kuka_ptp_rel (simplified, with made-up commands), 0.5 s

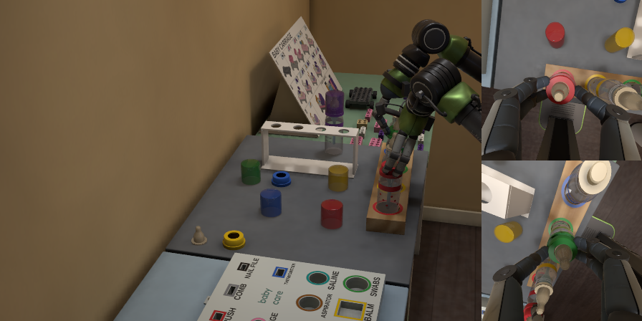R joints -12 -14 138 10 -86 166, 387 -139 148, -1 -1 -100, -88 -47 2, 35, tips 0 -26 144, 12 26 147, -12 26 146. L joints -26 -15 137 23 -87 120, 379 56 148, 32 7 -95, 8 -100 -5, 35, tips 0 25 145, 12 -26 146, -12 -27 146. Torso joints 644. Base. Camera 285 1402 831, 28 -85 -45, -96 -29 -5

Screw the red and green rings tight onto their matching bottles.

R: PTP_REL {A1 7.94, A2 5.10, A3 -4.41, A4 27.11, A5 -17.89, A6 -38.73}
R: GRIP(20.0)
L: PTP_REL {A1 3.06, A2 2.07, A3 0.10, A4 5.97, A5 -8.16, A6 -8.05}
L: GRIP(20.0)
